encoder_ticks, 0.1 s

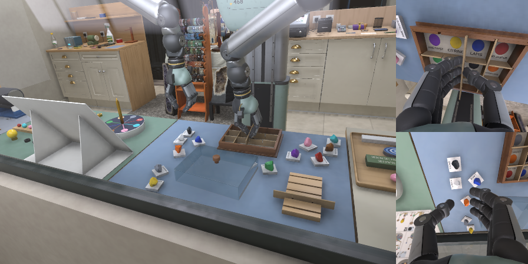R joints 99 46 -124 130 -65 -12 80, 371 -217 962, 1 0 -100, 0 100 0, 30, tips 0 -24 145, 23 23 147, 0 23 147, -23 23 147. L joints 83 1 -124 106 -65 -8 -75, 315 32 856, -10 15 -98, 1 -99 -15, 0, tips 0 9 144, 23 -6 147, 0 -6 146, -23 -6 147. Torso joints 856. Base. Camera 1168 245 1310, -80 -40 -45, -41 91 -9
3179,2567,641,3530,1309,1906,2959,30,0,-24,145,23,23,147,0,23,147,-23,23,147,2995,2059,634,3250,1307,1958,1194,0,0,9,144,23,-6,147,0,-6,146,-23,-6,147,856,0,0,2048

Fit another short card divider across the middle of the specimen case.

3179,2566,641,3531,1308,1906,2960,30,0,-24,145,23,23,146,0,23,146,-23,23,146,2994,2059,632,3253,1310,1951,1188,0,0,-4,138,23,4,143,0,1,143,-23,4,142,856,0,0,2048
